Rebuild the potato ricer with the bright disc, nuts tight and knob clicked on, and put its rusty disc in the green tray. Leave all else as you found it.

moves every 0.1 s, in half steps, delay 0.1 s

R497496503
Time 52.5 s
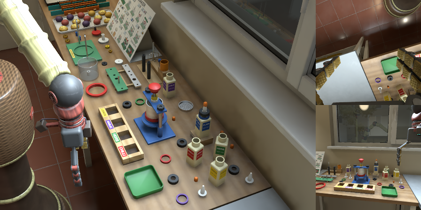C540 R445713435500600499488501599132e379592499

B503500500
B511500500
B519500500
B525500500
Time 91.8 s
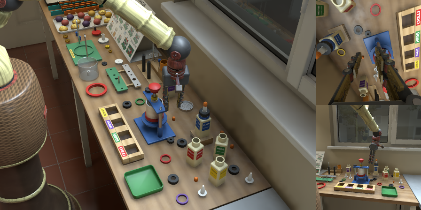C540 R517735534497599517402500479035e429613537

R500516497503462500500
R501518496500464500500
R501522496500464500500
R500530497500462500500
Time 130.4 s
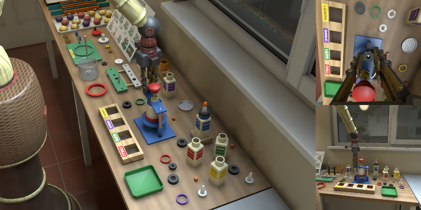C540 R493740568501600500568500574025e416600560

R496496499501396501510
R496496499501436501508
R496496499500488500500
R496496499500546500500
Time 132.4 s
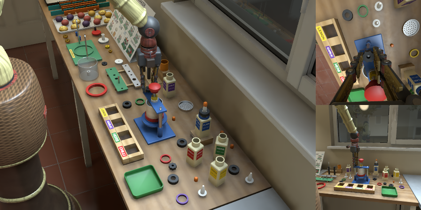C540 R493741568500600500592500540025e416600560

R496496499500390500500
R496496499500390500500
R496496499501396501500
R496494499501436501500
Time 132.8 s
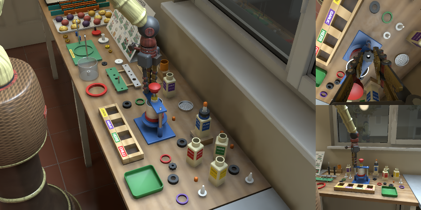C540 R493740568501600499532500595025e416600559

R496492499500478500500
hold
R496490499
hold
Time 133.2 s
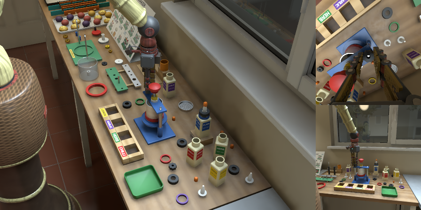C540 R493740568501600499514500599025e415599560

Re518502501
hold
hold
R496494499500502500510
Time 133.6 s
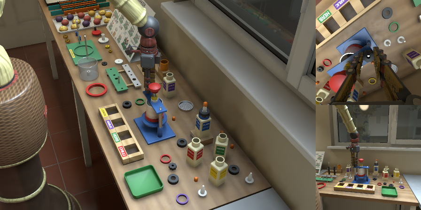C540 R493740568501600499514500599025e416599560

R496496499500512500508
R496496499501550501500
R496496499501588501500
R500496497500604500500
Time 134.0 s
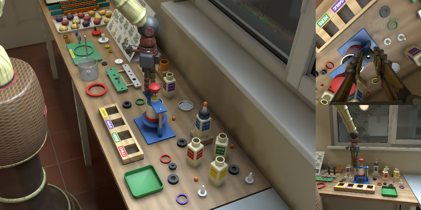C540 R493740568501600500538500593033e416599559

R501498499500608500500
R499498499500608500500
R497498497500606500500
R497496497500606500500
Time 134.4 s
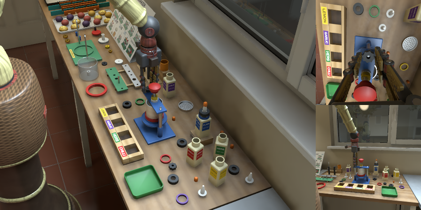C540 R493741568500600500593500536033e416599559

R499496499500600500488
R499496499500564500500
R499496499499526499500
R497496497500508500500
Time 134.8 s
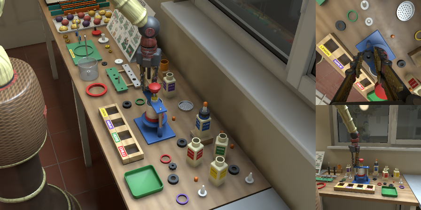C540 R493740568500600500598500478026e416599560

R497496497500496500500
R497496497500456500500
R497496497501412499500
R499496499501392499500
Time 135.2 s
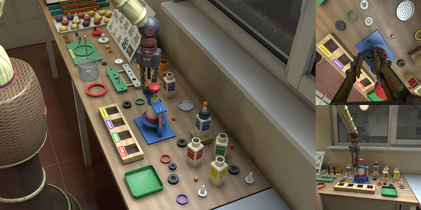C540 R493740568500600500600500490026e416599559

R499496499500390500500
R499496499500390500500
R499498499500390500500
R497498497500390500500
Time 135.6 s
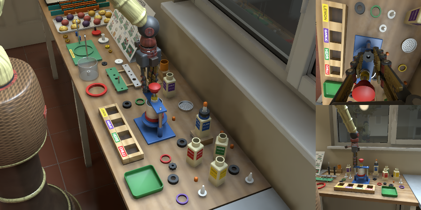C540 R493740568501600500568500574025e416599559

R497496497500398500500
R497494497500436500500
R497492497500476500500
hold
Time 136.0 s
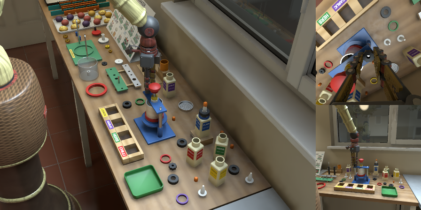C540 R493740568501600500514500599025e416599559

hold
hold
R497484500
R497468500
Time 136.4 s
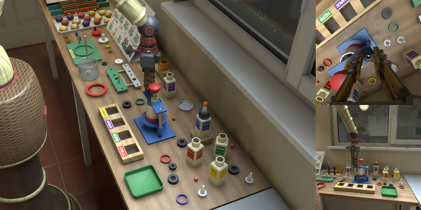C540 R493739568501600500514500599025e415598559

R497444497
R499430499
R504440504
R514468511
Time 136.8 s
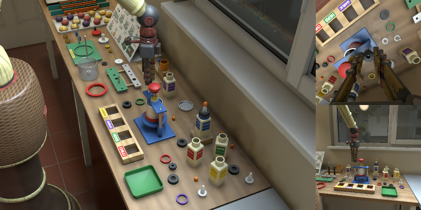C540 R493727569501600500514500599025e410593559

R529512522
R539550532500498500500
R541574535500498500500
R540580534501498499500
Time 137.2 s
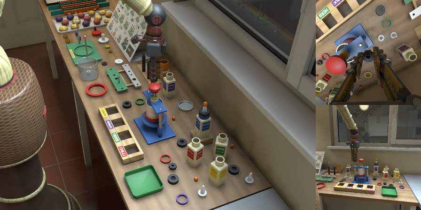C540 R501736575500600499513501599025e419602563

R536584532
R531586531500498497500
R530588527500498497500
R529592525
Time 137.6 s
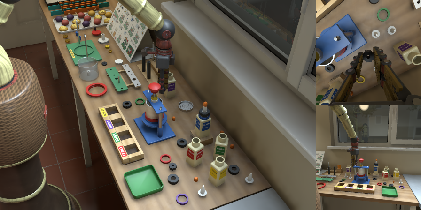C540 R509755582499600499512501599025e430618568

R526594520
R521592515501498496500
R511578508
R503558503
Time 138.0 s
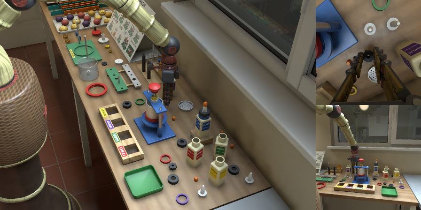C540 R514776587500600499511501599025e438634571

R499534499501500499500
R497516497501500499515
R500504497
hold
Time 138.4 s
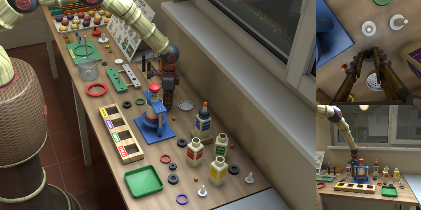C540 R515781587501600500511500599025e439638571

hold
hold
hold
hold
hold
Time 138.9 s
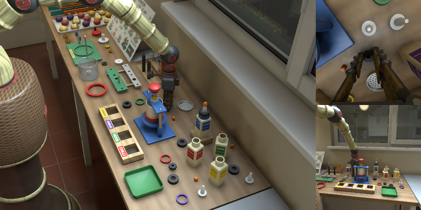C540 R515781587501600500511500599029e439638571

hold
hold
hold
R497482497500498500500
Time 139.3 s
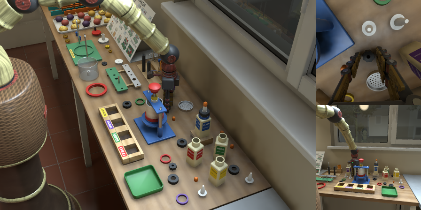C540 R515781587501600500511500599041e439638571

R497464497
R499436499
R499412499500500500522
R497396497
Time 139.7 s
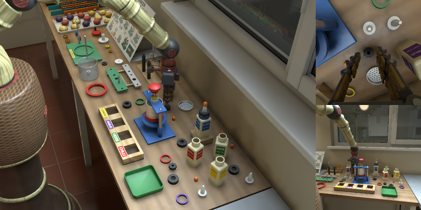C540 R514769587501600500510500600041e436629571

R496390493
R493388487501502501500
R491388480501504501500
R488392472499506501500
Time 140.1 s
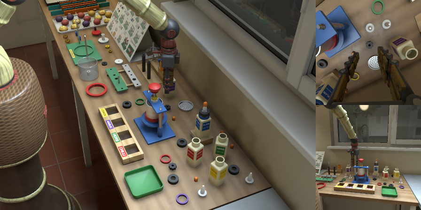C540 R513746584502600500511500599056e428614568

R484396465499506501500
R477400455500506503500
R473406445500508503500
R470418431499510501500
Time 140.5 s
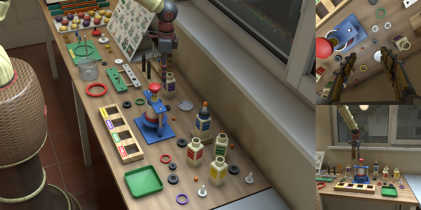C540 R509725575501600500516500599062e419600562

R465432421499512501500
R461452417501514501500
R464472420501514501500
R473494439499510501500
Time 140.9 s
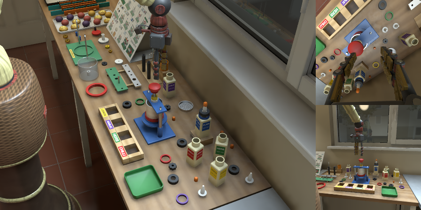C540 R501714558501600501525499597062e410591554

R484508465
R491508486
hold
hold
